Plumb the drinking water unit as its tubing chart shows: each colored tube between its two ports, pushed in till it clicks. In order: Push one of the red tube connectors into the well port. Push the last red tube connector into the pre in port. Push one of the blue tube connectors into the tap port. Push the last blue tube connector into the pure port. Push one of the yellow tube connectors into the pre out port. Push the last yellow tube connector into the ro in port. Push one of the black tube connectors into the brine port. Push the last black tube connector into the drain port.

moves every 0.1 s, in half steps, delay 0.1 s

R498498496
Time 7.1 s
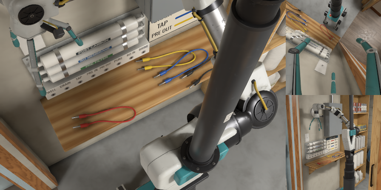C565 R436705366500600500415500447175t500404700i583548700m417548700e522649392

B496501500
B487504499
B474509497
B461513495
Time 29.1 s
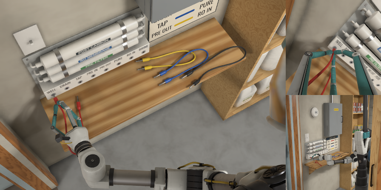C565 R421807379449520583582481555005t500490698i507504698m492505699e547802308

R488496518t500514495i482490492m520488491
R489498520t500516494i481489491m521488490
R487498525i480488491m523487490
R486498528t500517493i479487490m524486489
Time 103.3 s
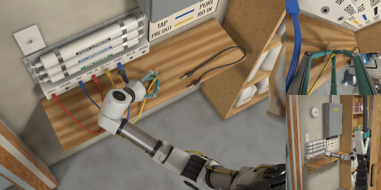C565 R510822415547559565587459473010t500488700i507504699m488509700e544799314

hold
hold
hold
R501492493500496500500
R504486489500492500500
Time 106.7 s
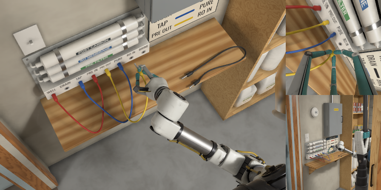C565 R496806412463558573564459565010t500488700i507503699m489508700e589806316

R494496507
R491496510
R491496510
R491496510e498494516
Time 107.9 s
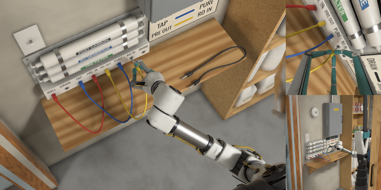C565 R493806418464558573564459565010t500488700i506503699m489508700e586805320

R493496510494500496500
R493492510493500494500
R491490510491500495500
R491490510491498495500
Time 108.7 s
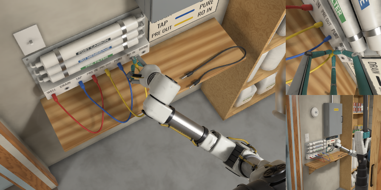C565 R491805422466565568562461568009t500488700i505502698m488508700e581802326

Rm509493497
Rt500508497i499500500m510493496
hold
R499498498500500500500
hold
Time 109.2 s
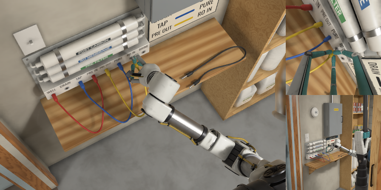C565 R491805422466565568562461568008t500489699i505503698m488508700e580802327

hold
hold
hold
R499498498
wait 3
R500498500500500504500t500505499m506495498
R501498502498500510500t500501500i499500500m501499500
R503498503494500520500t500499500i501500500m499500500
R505500502494500531500t500499500i502501500m499501500
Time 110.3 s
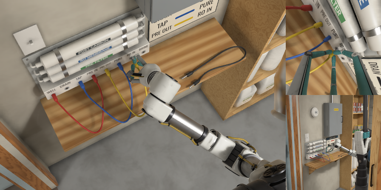C565 R491805422465565567563463569008t500488700i505503698m488508700e581802327

R508504499497502543500t500498499i503502500m498501499
R512506493501504552500t500498500i503502500m498501500
R515510485507508556500t500495500i507504501m496502500
R517514479514510555500i507504501m498500500
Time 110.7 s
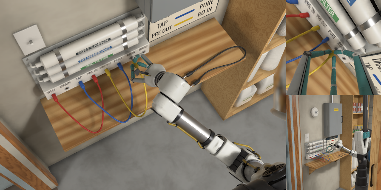C565 R491805422452558566569478569014t500486699i507504698m486510700e585805320

R516516473519512548500i506503501
R516518471524514540500i503502501
R511516475529514531500i502501501
R504512481530514524500
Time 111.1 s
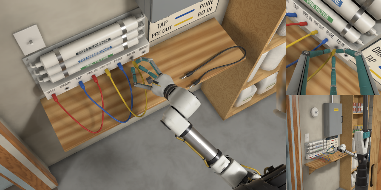C565 R493807419443538573577494563023t500482700i514508699m484510700e588810300

R501508487524512515500
R500504489517508510500t500503500i497499500m503498500
R498502495t500505500i495497500m505496500
R499500498t500505500m505496500
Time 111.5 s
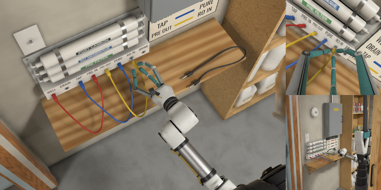C565 R494807418445521581582494557023t500482699i515509700m485509700e581812284

R498498501t500505500i495497500m505497500
R499496503t500501500i499499500m502499499
R497496503t500506498i492496497m508495497
Rt500512495i485491493m516491493
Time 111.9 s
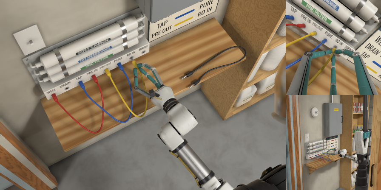C565 R494808418445519581582494557010t500488700i509505700m491505700e580812283

R495496504t500513495i484491493m516491493e502500510
R493496505t500509497i489493495m511494495e501500513
R491496510t500510497i487492495m512493495e498500516
R490496513t500511496i486492494m514492494e495500518
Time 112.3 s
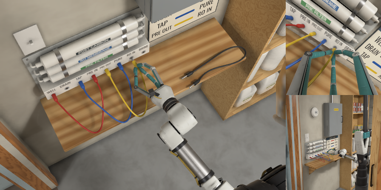C565 R494807418445519582582494557005t500490698i507504698m494504698e580812284

R489496516t500512496i485491494m515491494e494500520
R489496516t500513496i484490493m516490493e492500521
R488496518t500514495i482489492m518490492e490498522
R486498522t500515494i481489491m519489491e489498525
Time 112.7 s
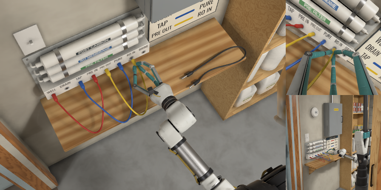C565 R493807420445519582582494557004t500490698i507504698m493504698e579812286

R483498525t500517494i480488491m520488491e487498525
R484498523i479487490m522487490e487498525
R487498519e490498522
R488498516e491498519
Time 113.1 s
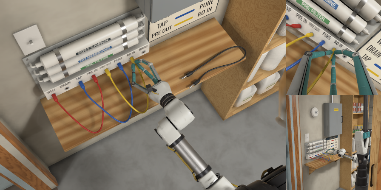C565 R491807423445519582582494557004t500490698i507504698m494504698e577812288

Re493498518
R488498516
hold
hold
R492498508t500515494i481488491m519489491
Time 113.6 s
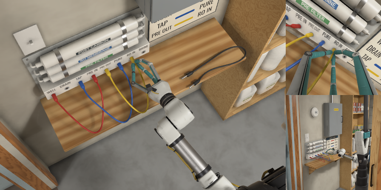C565 R491807423445519582582494557004t500490698i506504698m493504698e577812289

R497498499t500506498i492495497m508496497
R500496496t500495501i505502501m495503501
R501492493t500491502i510505502m490506502
R503482488t500490502i511506502m489506502
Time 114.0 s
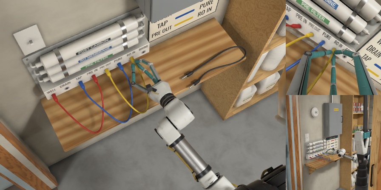C565 R491807422445519581582494557008t500488698i508505698m492505698e577812288

R508472483t500494501
R518464481503494497500t500499500i502501500m498501500
R528464485504488494500
R542476490504478489500
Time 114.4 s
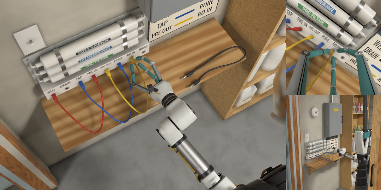C565 R493803421444519581581493558027t500480700i517510700m483510700e580812288

R551488493505470487500
R559500496506464484500e702442601
R565508498508458483500e711414610
R567512499507456482500e709384615
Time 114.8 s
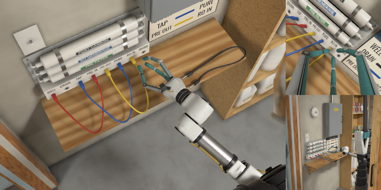C565 R501802419434521572570485569027t500481700i517510700m483510700e603809299

R570514500507454482500i499500500
R567514499507454482500
R568514500509454481500
R566514501508456479500
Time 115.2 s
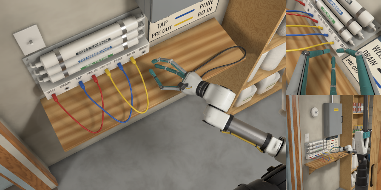C565 R510805418420525554549476584026t500481700i516510700m483510700e634789317

R567512503508456479500
R567512503507460482500
R569510507506464484500e529330590
R569510507506466484500e510368568
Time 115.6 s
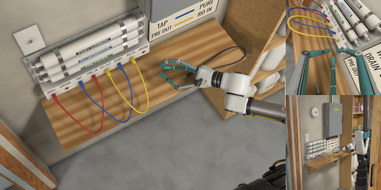C565 R519808417412532535525467591026t500481700i516510700m483510700e650758336

R569510502507462482500e501404548
R567514499506458480500
R568518496506454480500
R566520497506454478500
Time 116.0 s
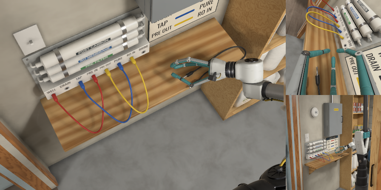C565 R530810418410539519503462592026t500481700i516510700m483510700e651740345

R565520498508454479500
R563518498508454479500
R563516498506454480500
R561514499506456480500
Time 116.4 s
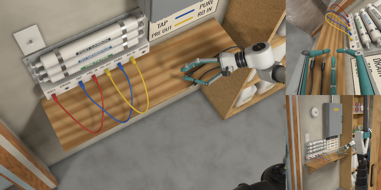C565 R541814417413549498475459588026t500481700i516510700m483510700e649737349

R556514499506458480500
R550514500507462482500
R539514498504468485500
R528514499504478489500
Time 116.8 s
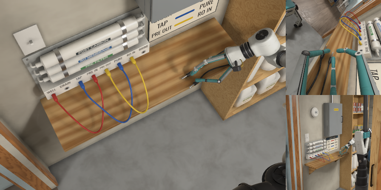C565 R551818416421558481452459578026t500481700i516510700m483510700e643737354

R516512497501486493500
hold
R500502496
hold
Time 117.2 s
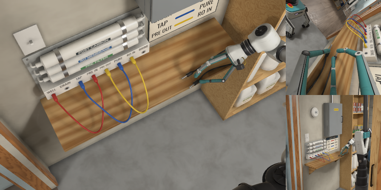C565 R554820416424561476445461573026t500481700i516510700m483510700e640738356

R498498496502500499500
hold
hold
R498502496
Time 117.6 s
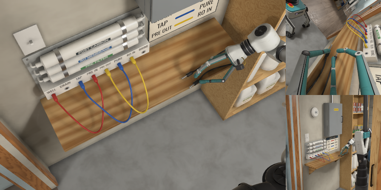C565 R554820416425561476444460573026t500481700i516510700m483510700e640738356

R498510496
R498520495
R496526495
R493526494
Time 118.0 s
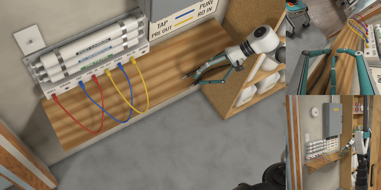C565 R554822416425561476444460573026t500481700i516510700m483510700e640739356

R493524494
R493518494
R496512495
R496506495
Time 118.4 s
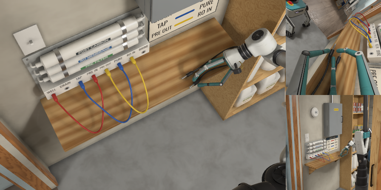C565 R553827415425561476444460573026t500481700i516510700m483510700e638741357

R498504496t500503500i497498500m503498500
R498504496t500506500i495497500m504497500
Rm504497500
R498502496t500506500i495497500m504497500
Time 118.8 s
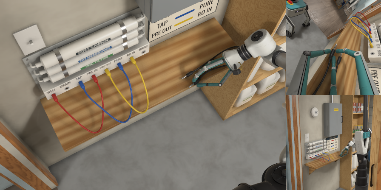C565 R553828415425561476444460573018t500485700i513508700m487509699e638742357

Rt500503499i497498499m502497499
R498500496t500507497i492495497m506494497
R498500496t500509496i490494495m508492496
Rt500506498i495497498m504494498
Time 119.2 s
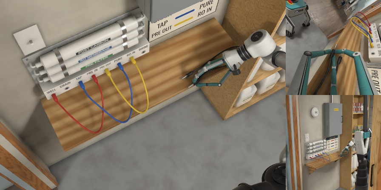C565 R553828415425561476444460573013t500486699i509506699m490509699e637742357

Rm504494498
R499494498i497496498m504493498
R499490498
R499482498m503493498
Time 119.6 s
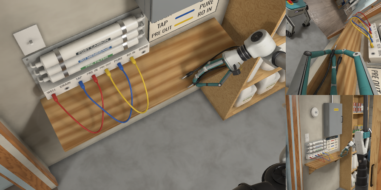C565 R553828415425561476444460573013t500486699i509506699m490508699e637742357

R498474496i498497499
R498468496m504494498
R498466496t500506498
R499470498
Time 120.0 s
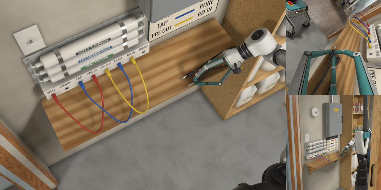C565 R553825415425561476444460573012t500486699i508506698m489507699e638741357

R499478498
hold
R501492497
Ri500497500
